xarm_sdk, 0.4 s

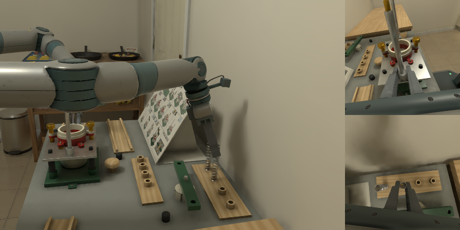R 885 -175 912, 33 -10 -94, -29 -96 0, 18. L 461 94 916, -1 -83 -56, -100 1 -1, 24. Base. Camera 536 -932 1326, 25 90 -35, 97 -25 4
right.set_servo_cartesian([884.8, -175.0, 911.7, 179.9, -20.4, -17.0])
right.set_gripper_position(117)
left.set_servo_cartesian([461.2, 94.3, 915.9, -179.4, -56.2, -91.3])
left.set_gripper_position(158)
base.move(0.0, 0.0, 0.0)

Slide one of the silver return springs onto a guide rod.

right.set_servo_cartesian([884.8, -174.4, 949.8, 179.9, -20.4, -17.0])
right.set_gripper_position(66)
left.set_servo_cartesian([460.7, 94.7, 913.4, -179.1, -55.9, -91.5])
left.set_gripper_position(92)
base.move(-0.1, 0.0, 0.0)
